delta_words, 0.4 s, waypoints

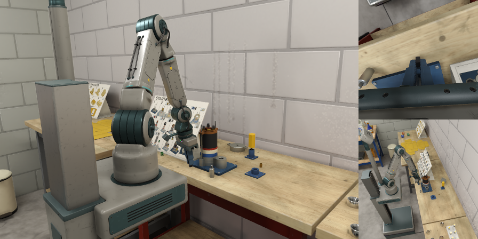R 35 463 1180, 15 99 8, -49 0 87, 8. Base. Camera 500, -1 22 97, 100 3 0

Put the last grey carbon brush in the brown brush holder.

R right 2 up 149 away 1 tipaway 0 close 8 B500500500
